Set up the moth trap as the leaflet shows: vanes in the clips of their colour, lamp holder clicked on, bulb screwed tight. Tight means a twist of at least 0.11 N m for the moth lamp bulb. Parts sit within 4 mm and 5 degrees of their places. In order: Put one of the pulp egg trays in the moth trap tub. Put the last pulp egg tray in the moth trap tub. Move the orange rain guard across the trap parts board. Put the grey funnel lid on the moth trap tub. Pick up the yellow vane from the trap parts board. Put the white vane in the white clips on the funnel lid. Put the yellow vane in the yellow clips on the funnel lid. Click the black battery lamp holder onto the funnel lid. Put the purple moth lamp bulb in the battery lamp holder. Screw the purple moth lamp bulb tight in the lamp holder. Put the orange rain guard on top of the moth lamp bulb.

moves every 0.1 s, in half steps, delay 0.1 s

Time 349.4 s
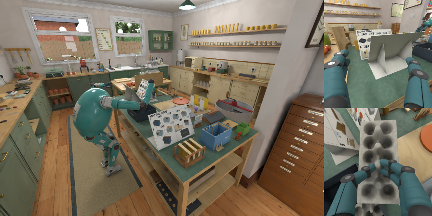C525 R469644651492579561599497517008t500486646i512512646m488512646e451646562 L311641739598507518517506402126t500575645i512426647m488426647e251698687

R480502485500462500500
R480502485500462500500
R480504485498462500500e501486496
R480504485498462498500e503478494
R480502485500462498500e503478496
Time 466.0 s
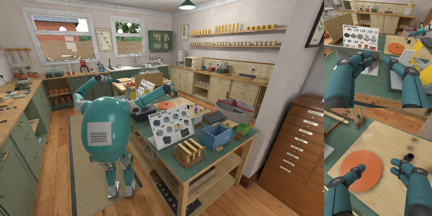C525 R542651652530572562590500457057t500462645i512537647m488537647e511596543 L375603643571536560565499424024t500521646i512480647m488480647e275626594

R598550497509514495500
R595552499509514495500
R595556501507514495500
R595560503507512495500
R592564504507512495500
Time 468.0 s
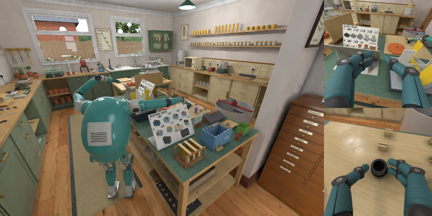C525 R586689655546563562580501440040t500472645i512529646m488529646e514636561 L375604643571536560565499424024t500521646i512480647m488480647e275626594

hold
R500502500m500501501
Rt500504500i500496500m500497500
Rt500511500i500489500m500488500
Rt500511500i500489500
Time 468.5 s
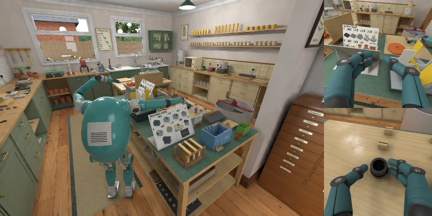C525 R586691656546563562580501440039t500472645i512527646m488528647e513639562 L375604643571536560565499424024t500521646i512480647m488480647e275626594

Rt500502500i500498500m500497500
Rt500507498i500498499m500494498
Rt500513495i500493497m500490496
Rt500514495i500492497
Rt500516495i500490497m500487496
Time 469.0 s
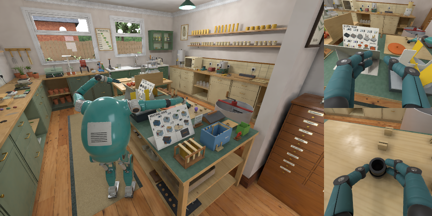C525 R586690656546563562580501440033t500475645i512524646m488527646e513639563 L375604643571536560565499424024t500521646i512480647m488480647e275626594

Rt500512496i500491498m500488497
Rt500510498i500493499m500490498
hold
R500498500
R500486500
R500470500
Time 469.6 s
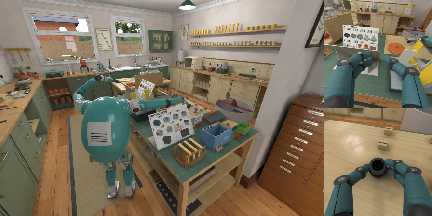C525 R586690656546563562580501440034t500474645i512524646m488526646e513638562 L375604643571536560565499424024t500521646i512480647m488480647e275626594

R500460500
R500454500
R500448500t500512496i500492497m500489497
R500448500t500514495i500491497m500488497
R500466500t500515495i500490497m500487497
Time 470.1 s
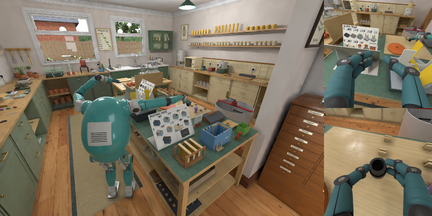C525 R587678656546563562580500440033t500475645i512524646m488526646e515631560 L375604643571536560565499424024t500521646i512480647m488480647e275626594

hold
Ri500489497
R500500500
R496498497500498500500
R480496483500494500500
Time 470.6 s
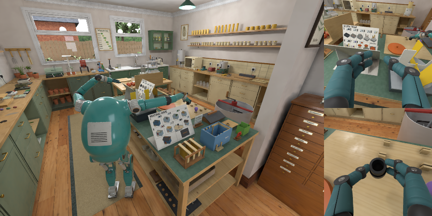C525 R586675656546563563580501440033t500475645i512524646m488526647e515630560 L375604643571536560565499424024t500521646i512480647m488480647e275626594

R459496465500490500500
R439492450500484500500
R424494444500480500500
R423496446500480500500
R434496445498482500500
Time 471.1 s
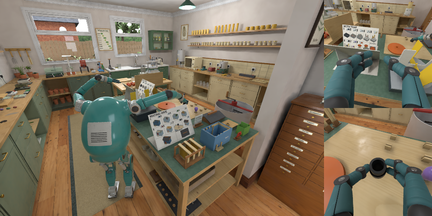C525 R570675643537563569588501452033t500475645i512524646m488526647e514603546 L375604643571536560565499424024t500521646i512480647m488480647e275626594

R438498442498484500500
R431506437500484502500
R427514434500484502500
R423520435500484502500
R425526438498486502500
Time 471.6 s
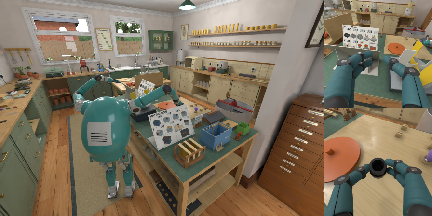C525 R550677626526563573594501466033t500475645i512524646m488526647e511592530 L375604643571536560564499424024t500521646i512480647m488480647e275626594

R424530440498486502500
R434530445500488500500
R450524460500492500500
R469516475
R487506490
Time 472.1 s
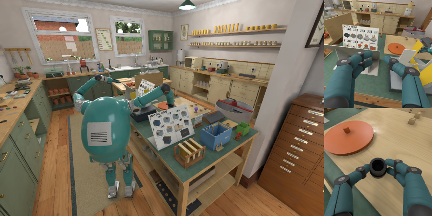C525 R535683613520564574596501473033t500475645i512524646m488526647e508588524 L375604643571536560565499424024t500521646i512480647m488480647e275626594

R496500499500498502500
hold
R502500500
hold
hold
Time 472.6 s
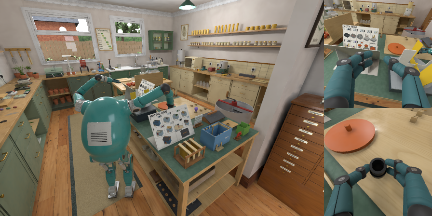C525 R534683613519564574597502474033t500475645i512524646m488526647e508589523 L375604643571536560565499424024t500521646i512480647m488480647e275626594

R500514502
R500526502
R500528502
R500522500
R498520498
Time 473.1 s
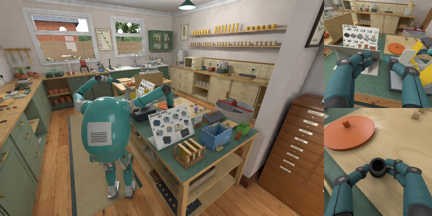C525 R534689613518564574597502474033t500475645i512524646m488526647e510591526 L375604643571536560565499424024t500521646i512480647m488480647e275626594

R500518498
R500510500
hold
hold
hold
R500500500500500500500
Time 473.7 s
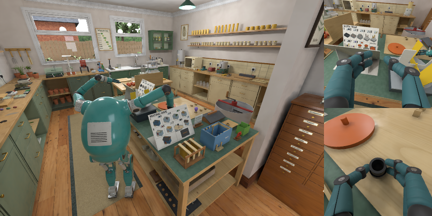C525 R534690613519564575597502474033t500475645i512523646m488526647e511592528 L375604643571536560565499424024t500521646i512480647m488480647e275626594

hold
hold
hold
R500500500
hold
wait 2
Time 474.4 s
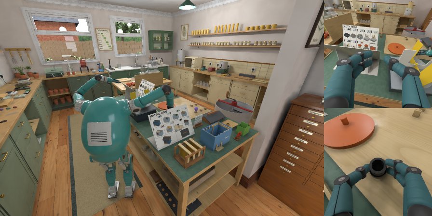C525 R534690613519564575597502474033t500475645i512523646m488526647e511592527 L375604643571536560565499424024t500521646i512480647m488480647e275626594

Rt500510497i500493498m500490498
Rt500503499i500498499m500497499
Rt500499500i500501500m500501500
Rt500498500i500502500m500502500
Rt500497500i500503500m500503500
Rt500496500i500505500m500504500
Rt500495500i500506500m500504500
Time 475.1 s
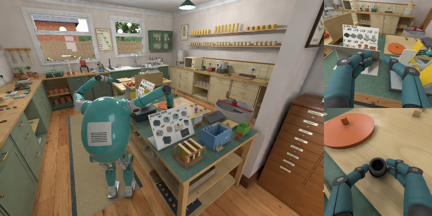C525 R534690613519564575597502474041t500471645i512527646m488530647e511592527 L375604643571536560565499424024t500521646i512480647m488480647e275626594

Rm500502500
hold
hold
R500496500t500495500i500505500m500505500
R500480500i500505500
R500462500
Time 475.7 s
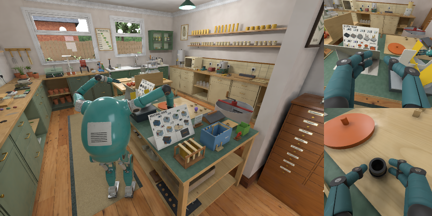C525 R534690613519564575597502474052t500465645i512534646m488534647e510591526 L375604643571536560565499424024t500521646i512480647m488480647e275626594

R500452498
R498454500
R500472500
hold
hold
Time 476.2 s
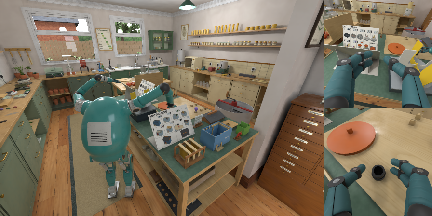C525 R534680613519564575597502474057t500463645i512536646m488536647e507587522 L375604643571536560565499424024t500521646i512480647m488480647e275626594

hold
R503496505490498500500
R505494507481496503500
R507492507475494504500
R505490509471492506500
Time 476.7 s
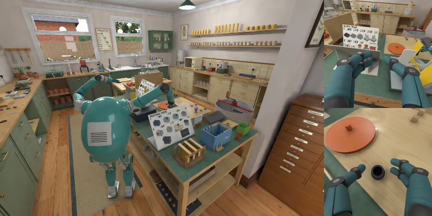C525 R535679614516573567597500477057t500463645i512536646m488536647e507587522 L375604643571536560565499424024t500521646i512480647m488480647e275626594

R503490507467492505500
R501492504467492505500
R500494502467492505500
R499492504469492505500
R498494502469492505500
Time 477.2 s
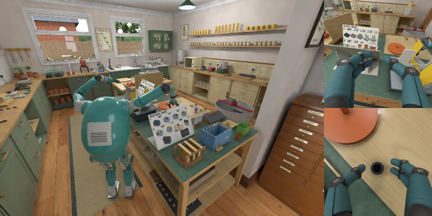C525 R536677614507590543599499485057t500463645i512536646m488536647e509589527 L375604643571536560565499424024t500521646i512480647m488480647e275626594

R496496501467492505500
R496498501467492507500
R496498499469494505500
R498498500475494504500
R498498500481496503500
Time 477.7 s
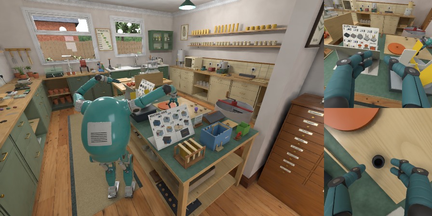C525 R535676614501599516600501492057t500463645i512536646m488536647e512595536 L375604643571536560565499424024t500521646i512480647m488480647e275626594

R498500500490498502500
hold
hold
R500524500t500504500i500496500m500496500
R502546502t500503500i500498500m500498500
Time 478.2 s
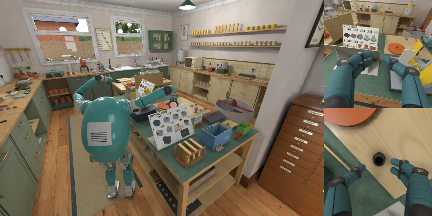C525 R535678614500599512600501493055t500463645i512536646m488536647e513597539 L375604643571536560565499424024t500521646i512480647m488480647e275626594

R502548502t500508499i500494499m500494499
R502538502502500498500t500501500i500499500m500499500
R500534502t500507499i500495500m500494499
R498530500t500499501i500501501m500500501
R498520500i500500501
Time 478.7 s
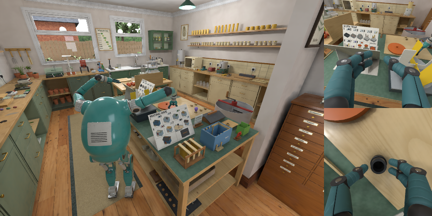C525 R535689614500599513600501493043t500470645i512531646m488530646e514601541 L375604643571536560565499424024t500521646i512480647m488480647e275626594

Rm500501500
Rt500499500
Rt500505500i500495500m500495500
Rt500512500i500488500m500488500
Rt500504499i500497499m500497500
Rt500502500i500497500m500498500
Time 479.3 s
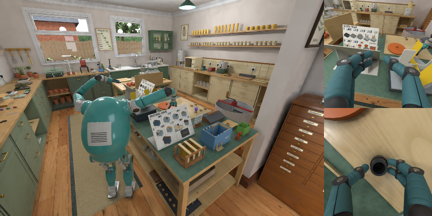C525 R535689614500599513600501493033t500475646i512525647m488525647e514601541 L375604643571536560565499424024t500521646i512480647m488480647e275626594

Rt500504499i500497499m500497499
Rt500511497i500492498m500492498
Rt500515495i500488497m500488497
Rt500516495i500487497m500488497
hold
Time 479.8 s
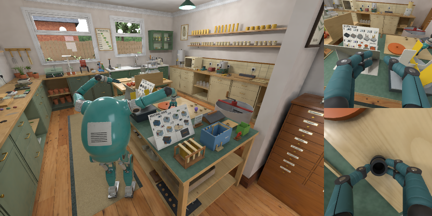C525 R535689614500599513600501493030t500477645i512524646m488523646e514601541 L375604643571536560565499424024t500521646i512480647m488480647e275626594

hold
Rt500514495i500488496
hold
hold
R500484500
R500470500
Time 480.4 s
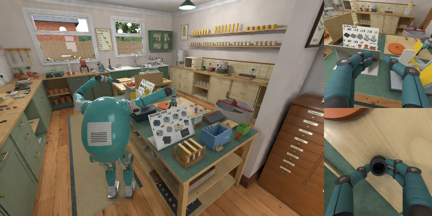C525 R535689614500599513600501493029t500477645i512524646m488523646e514600541 L375604643571536560565499424024t500521646i512480647m488480647e275626594

R500460500
R500456500
R500448500
R500448500
R500466500
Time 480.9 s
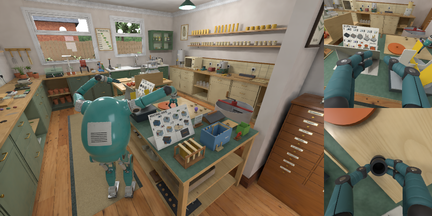C525 R535679614500599513600501493029t500477645i512524646m488523646e513597539 L375604643571536560565499424024t500521646i512480647m488480647e275626594

R500488500
hold
hold
R478482497
R453462493
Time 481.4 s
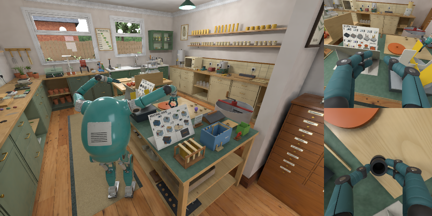C525 R534674614500599513600501493029t500477645i512524646m488523646e512595537 L375604643571536560565499424024t500521646i512480647m488480647e275626594

R433446490498500500500
R423436488
R421430490
R420430492
R420430492
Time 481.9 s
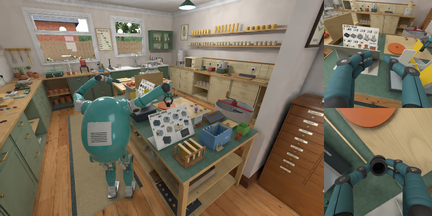C525 R515658612501599512600500493029t500477645i512524646m488523646e508587530 L375604643571536560565499424024t500521646i512480647m488480647e275626594

R420428492
R422428494498498502500
R422430494
R420432496
R418432495
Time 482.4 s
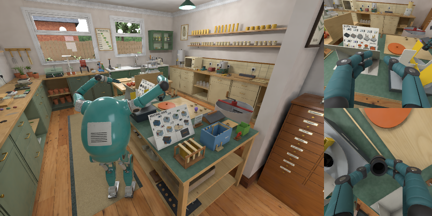C525 R494638610502599511600499493029t500477645i512524646m488523646e505583530 L375604643571536560565499424024t500521646i512480647m488480647e275626594

R417434497
R417436501498500502500
R413438503
R408442504
R404448505e448448524
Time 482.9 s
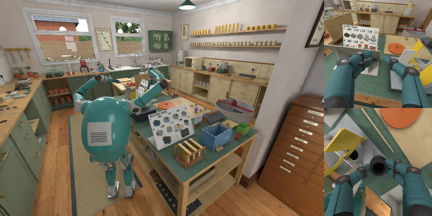C525 R472621610502599510600499493029t500477645i512524646m488523646e499576537 L375604643571537560565499424024t500521646i512480647m488480647e275626594

R399458509500498502500e454464535
R397474512e455472544
R401488515e456478546
R419498514500500502500e466486539
R442504509e477494531
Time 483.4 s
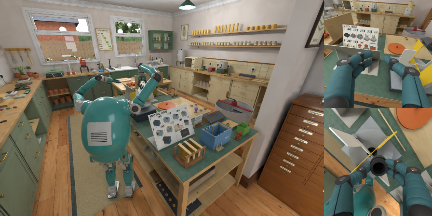C525 R447614612502600510600498493029t500477645i512524646m488523646e488569546 L375604643571537560565499424024t500521646i512480647m488480647e275626594

R469506505
hold
hold
hold
hold
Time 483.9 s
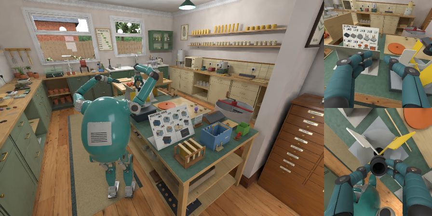C525 R440614614502600510600499493029t500477645i512524646m488523646e485568551 L375604643571536560565499424024t500521646i512480647m488480647e275626594

hold
R502528500e519518511
R502556500502500500500e530528515
R502564502e525524510
R500558500
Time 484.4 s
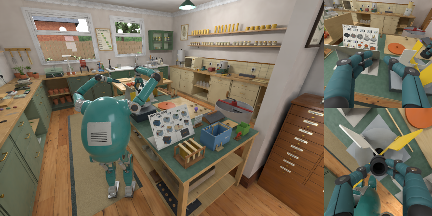C525 R440624614501599511600499493029t500477645i512524646m488523646e489572553 L375604643571537560565499424024t500521646i512480647m488480647e275626594

R500554498
R500548500
R500528500
hold
R500500500
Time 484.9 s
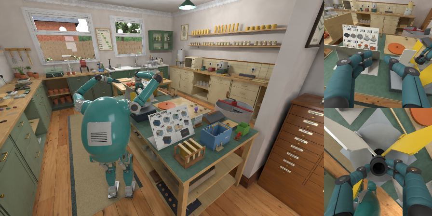C525 R440634614501599511600499493029t500477645i512524646m488523646e491574554 L375604643571536560565499424024t500521646i512480647m488480647e275626594

hold
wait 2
R500504500
R500508500502500498500
R500514500
R500516498
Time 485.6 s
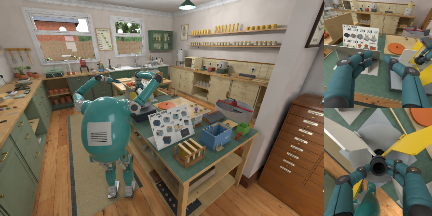C525 R440635614502599512600499493029t500477645i512524646m488523646e491574554 L375604643571536560565499424024t500521646i512480647m488480647e275626594

R500516500
R500516500
R500516500
R500516500
R500518500
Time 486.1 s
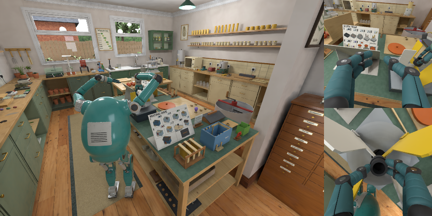C525 R440639614502599512600499493029t500477645i512524646m488523646e492575554 L375604643571536560565499424024t500521646i512480647m488480647e275626594

R500522500
R500522500
R502522500
R502518502
hold
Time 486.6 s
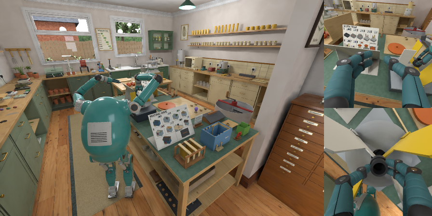C525 R440641614502599512600499493029t500478645i512524646m488524646e492575555 L375604643571536560565499424024t500521646i512480647m488480647e275626594

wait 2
R502510500
R502502500
R502496500
R500492500
R500492500
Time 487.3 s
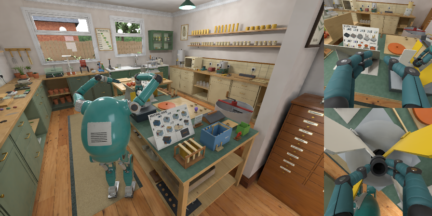C525 R440641614502599512600499493029t500477645i512524646m488524646e492575554 L375604643571536560565499424024t500521646i512480647m488480647e275626594

hold
hold
hold
R500502500
R500506500t500511497i500491498m500491498
Rt500504499i500497499m500497499
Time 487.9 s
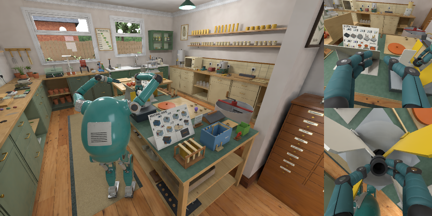C525 R440640614502599512600499493029t500477645i512524646m488524646e492575554 L375604643571536560565499424024t500521646i512480647m488480647e275626594

Rt500499500i500501500m500501500
Rt500498500i500502500m500502500
Rt500497500i500503500m500503500
Rt500496500i500504500m500504500
Rt500494500i500505500m500505500
Ri500503500
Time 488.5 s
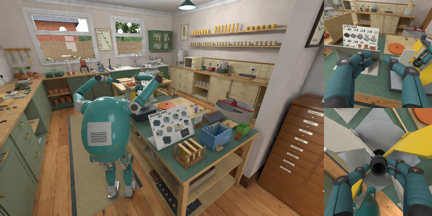C525 R440641614502599512600499493041t500471645i512529646m488529647e492575554 L375604643571536560565499424024t500521646i512480647m488480647e275626594

hold
hold
R500496500
R500474500
R500450500
R498438500
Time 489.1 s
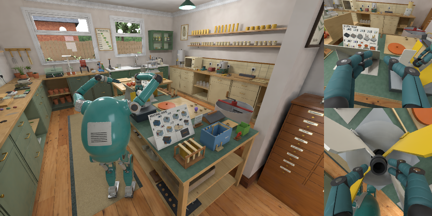C525 R440637614502599512600499493045t500468645i512530646m488531647e491574553 L375604643571536560565499424024t500521646i512480647m488480647e275626594

R498436500
R500436500
R500438500
R500438500e490492502
R500444500e494500511
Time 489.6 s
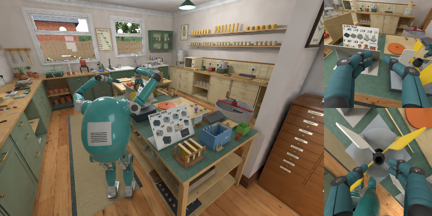C525 R440619614502599512600499493045t500468645i512530646m488531647e488571552 L375604643571536560565499424024t500521646i512480647m488480647e275626594

R502466500e496502510
hold
hold
hold
hold
Re506512513
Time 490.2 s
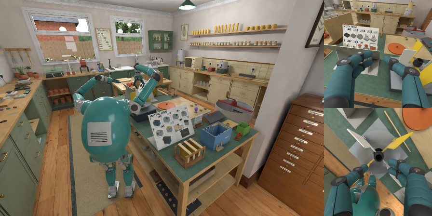C525 R440613614502599512600499493045t500468645i512530646m488531647e488571553 L375604643571536560565499424024t500521646i512480647m488480647e275626594

Re511520520
R500502500e511520520
Re509518518
R510496498t500493500i500507500m500507500
R535484493502504498500t500491500i500509500m500508500
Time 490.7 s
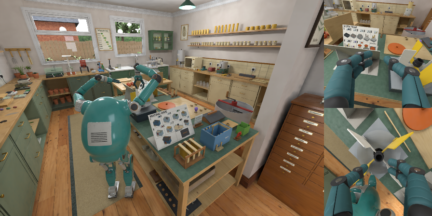C525 R440613614502599512600499493046t500468645i512531646m488531647e491576557 L375604643571536560565499424024t500521646i512480647m488480647e275626594

R564474490507510497500t500493500
R588472492509514495500
R602476494509514493500
R609486499509514493500
R611496503509516493500
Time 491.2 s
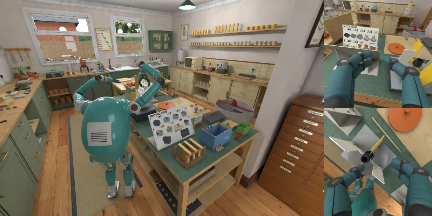C525 R461607612507598518598496483061t500460645i512539646m488538647e502584550 L375604643571536560565499424024t500521646i512480647m488480647e275627594

R610504507509516493500
R608510511509514491500
R601516512509512491500
R589518512509512493500
R559512509507508495500
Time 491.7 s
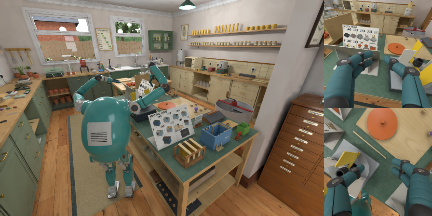C525 R490609614515595526595493470062t500460645i512539646m488539647e511598546 L375604643571536560565499424024t500521646i512480647m488480647e275627594

R530506505503504496500
R514502502
R512504504500502498500
R510506504
R510506504502502500500
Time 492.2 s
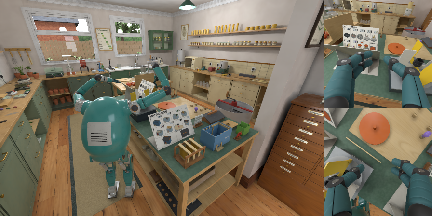C525 R497610615518594527594492466062t500460645i512539646m488539647e512600546 L375604643571536560565499424024t500521646i512480647m488480647e275626594

R512504504
R514502502502502498500
R514504500
R512504500500502500500
R512504502500502500500
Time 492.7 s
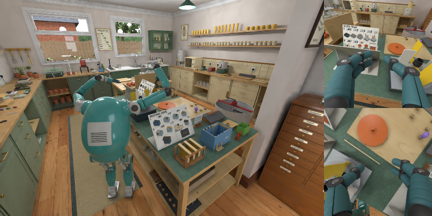C525 R501612616519594528593492465062t500460645i512539646m488539647e513603546 L375604643571536560565499424024t500521646i512480647m488480647e275626594

R514504502502502498500
R514504502
R512504502
R512504502500502500500e501500494
R514504502502504498500
